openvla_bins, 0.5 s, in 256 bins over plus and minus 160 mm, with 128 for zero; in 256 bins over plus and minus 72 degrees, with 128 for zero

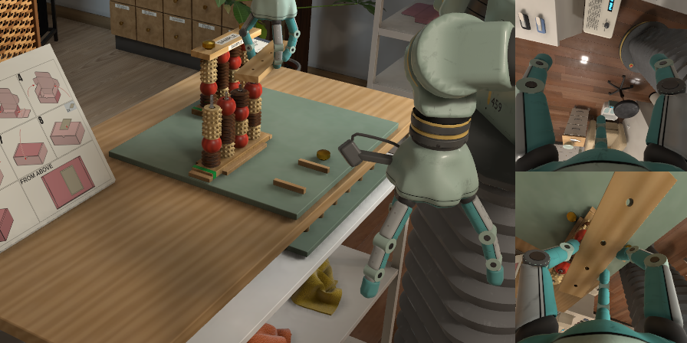R 29 -239 1721, -3 88 48, 93 20 -31, 53, tips 0 -43 147, 22 20 145, -23 20 145. L 181 97 917, -3 88 48, -19 -47 86, 142, tips 0 82 147, 71 -41 147, -71 -41 147. Base. Camera 826, 3 -88 -48

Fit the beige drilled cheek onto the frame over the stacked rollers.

88 153 92 127 139 134 69 128 130 127 125 127 127 130 128 127 128 128 128 128 128 128 255 128 128 128 128 128 128 128 128 128 128 128 128
